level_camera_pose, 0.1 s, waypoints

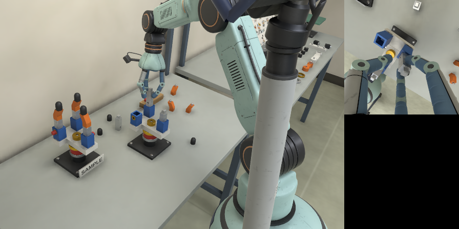R -18 614 1010, 0 97 -25, 58 20 79, 26, tips 0 -29 147, 16 7 149, -15 6 149. Base. Camera 1609, 6 57 82, 99 -11 0
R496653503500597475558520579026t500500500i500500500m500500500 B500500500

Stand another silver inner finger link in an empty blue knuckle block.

R496655501498599488558511581011i492499497m508499497 B500501500
